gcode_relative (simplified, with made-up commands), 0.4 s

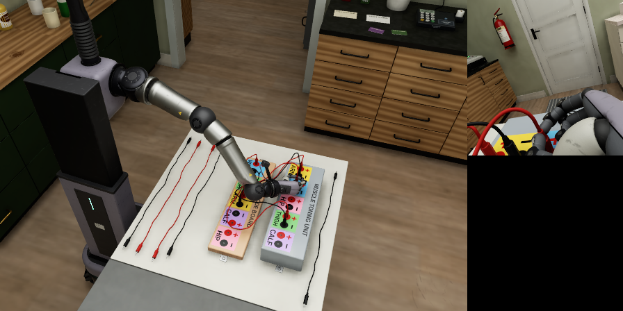R 83 -769 106, 94 -11 -34, -12 -99 1, 0, tips 16 31 90, 16 45 91, 5 37 56, -8 34 51. Base. Camera -942 -895 1185, 68 25 -69, 35 -94 1

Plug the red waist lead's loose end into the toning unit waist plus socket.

G91 G1 X-1.1 Y0.2 Z-4.0 A0.3 B0.0 C0.1 S0.2
M100 (thumb) -0.1 -2.7 0.8
M100 (index) -0.4 1.8 0.6
M100 (middle) 0.0 0.7 0.6
M100 (ring) 0.0 1.0 -0.2
